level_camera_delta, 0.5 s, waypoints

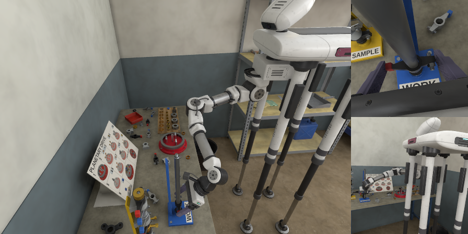R -10 752 476, -70 71 -5, -8 0 100, 87. Base. Camera 845, -2 54 84, 100 3 0

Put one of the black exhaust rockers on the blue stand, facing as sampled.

R500540501500500500514 B500500500
